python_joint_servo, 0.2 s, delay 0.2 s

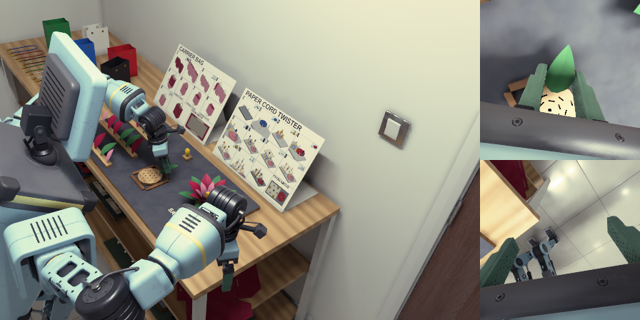R joints 30 116 19 103 118 -97 40, 420 -471 207, 0 0 -100, -35 -94 0, 110. L joints 150 28 -115 100 -77 64 -139, 563 99 66, 20 -12 -97, -44 -90 2, 32. Torso joints 280. Base. Camera 11 -1015 1062, 49 62 -61, 82 -57 9
right.servo_j([0.532, 2.016, 0.329, 1.794, 2.059, -1.688, 0.697])
right.gripper.move(0.110)
left.servo_j([2.627, 0.481, -2.002, 1.740, -1.347, 1.122, -2.423])
left.gripper.move(0.032)
torso.move(0.280)
base.move(0.000, 0.000, 0.000)

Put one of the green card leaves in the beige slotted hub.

left.servo_j([2.622, 0.482, -2.004, 1.743, -1.353, 1.117, -2.419])
